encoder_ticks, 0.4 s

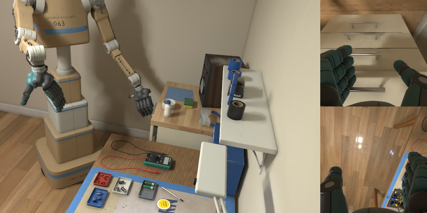R joints 65 25 35 21 -102 -60, 703 -342 1130, 0 0 -100, 54 84 0, 156, tips 0 -96 181, 43 93 184, 14 93 184, -14 93 184, -43 93 184. L joints 1 18 62 -5 -41 -38, 442 500 721, 38 35 -86, -70 71 -2, 101, tips 0 65 181, 43 -61 183, 14 -61 183, -14 -61 183, -43 -61 183. Torso joints 709. Camera 2114 -657 1973, -69 51 -52, 55 83 9
2788,2327,2449,2284,891,1367,156,0,-96,181,43,93,184,14,93,184,-14,93,184,-43,93,184,2059,2256,2758,1987,1584,1616,101,0,65,181,43,-61,183,14,-61,183,-14,-61,183,-43,-61,183,709

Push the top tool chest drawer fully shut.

2786,2327,2452,2285,889,1367,156,0,-96,181,43,93,184,14,93,184,-14,93,184,-43,93,184,2089,2259,2719,1958,1581,1637,101,0,65,181,43,-61,183,14,-61,183,-14,-61,183,-43,-61,183,709
